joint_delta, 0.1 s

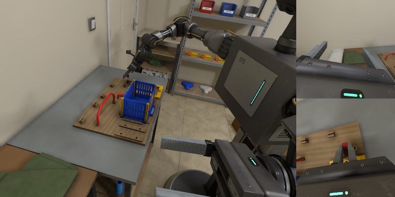R joints 98 68 -119 99 -46 -24 -46, 572 -538 96, 52 -17 -84, -32 -95 -1, 15. L joints 16 82 12 142 -40 -31 -89, 509 376 448, 97 -24 -7, -25 -90 -36, 110. Torso joints 782. Base. Camera 569 507 653, -13 -80 -58, -99 9 11

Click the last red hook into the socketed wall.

R547470506574416469606485 L504505494500503500502500 T499 B500500500
